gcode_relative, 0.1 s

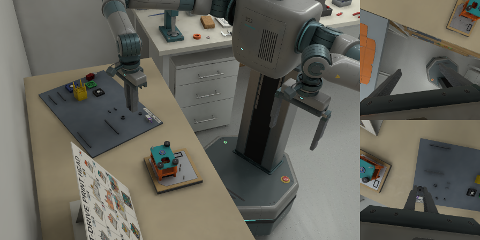R 610 -206 129, 0 -1 -100, -13 -99 1, 20. L 454 347 251, 0 0 -100, 0 -100 0, 128. Base. Camera 1342 647 1043, -58 -49 -66, -67 74 4

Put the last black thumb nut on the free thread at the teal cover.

T1 G91 G1 X12.0 Y27.5 Z0.0 A0.0 B-0.1 C3.7 S0.5
